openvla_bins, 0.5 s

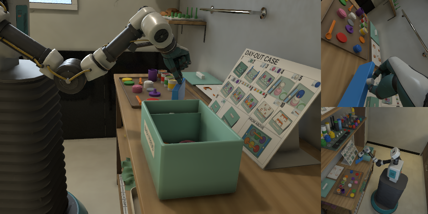R 68 -99 981, 35 87 35, 23 -45 87, 5, tips 15 32 124, 16 59 125, 7 45 63, -10 43 56, -22 42 51. Base. Camera 1186, 4 -94 -34

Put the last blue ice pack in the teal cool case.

128 128 129 128 128 128 0 128 128 128 128 128 128 128 128 128 128 128 128 128 128 128 128 125 125
